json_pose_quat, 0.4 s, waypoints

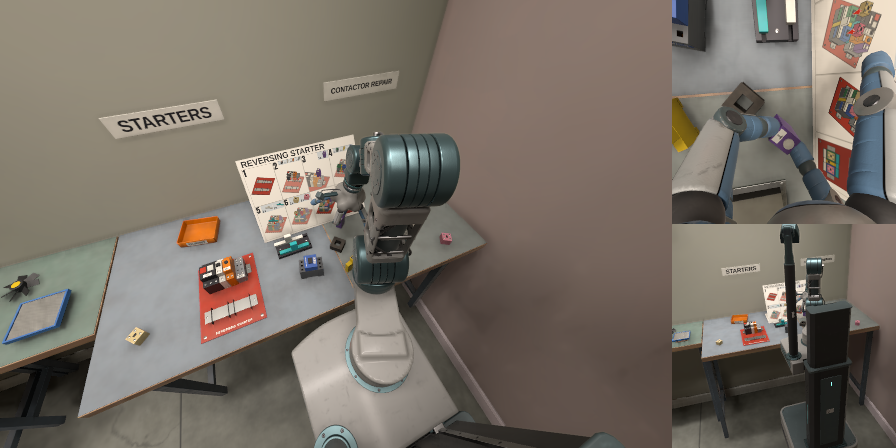R 473 -89 101, 17 14 -98, 66 -75 0, 22, tips 0 -19 156, 109 0 150, 0 21 157, -108 0 150. Base. Camera 10 132 697, 58 -25 -78, -40 -92 0
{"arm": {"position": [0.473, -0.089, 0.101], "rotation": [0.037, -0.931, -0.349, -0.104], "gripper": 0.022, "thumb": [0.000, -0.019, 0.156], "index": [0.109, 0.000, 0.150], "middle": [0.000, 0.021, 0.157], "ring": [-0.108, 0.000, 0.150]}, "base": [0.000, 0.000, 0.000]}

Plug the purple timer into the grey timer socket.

{"arm": {"position": [0.471, -0.023, 0.153], "rotation": [0.047, -0.893, -0.437, -0.100], "gripper": 0.007, "thumb": [0.000, 0.005, 0.141], "index": [0.105, 0.000, 0.152], "middle": [0.000, -0.018, 0.129], "ring": [-0.098, 0.000, 0.156]}}
